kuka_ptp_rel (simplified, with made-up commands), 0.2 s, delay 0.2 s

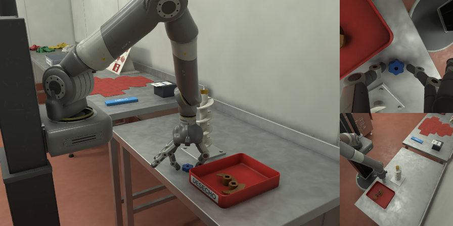R joints 51 48 44 130 -81 38 -103, 445 -70 26, 0 0 -100, -80 60 0, 54, tips 0 -40 176, 30 124 157, 0 37 178, -30 123 159. Torso joints 742. Camera -141 -956 610, 47 82 -33, 86 -50 -1

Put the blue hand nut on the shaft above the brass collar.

GRIP(23.8)
SET_thumb({thumb_x 0.0, thumb_y 4.4, thumb_z 0.0})
SET_middle({middle_x 0.0, middle_y -4.3, middle_z 0.0})
